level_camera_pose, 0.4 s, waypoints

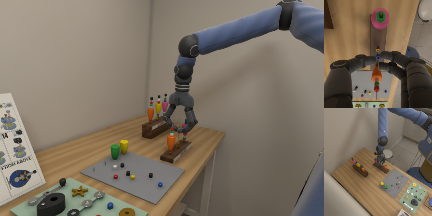R 94 296 865, 1 100 -1, 88 -1 -47, 5, tips 0 -16 159, 15 14 161, -15 11 160. Base. Camera 393, 2 22 97, 100 -7 0
R524574466501600499588499453005t500500500i500500500m500500500 B500500500

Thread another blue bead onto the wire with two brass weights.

R524584466500600499588499453004t500500499i500499500m500501500
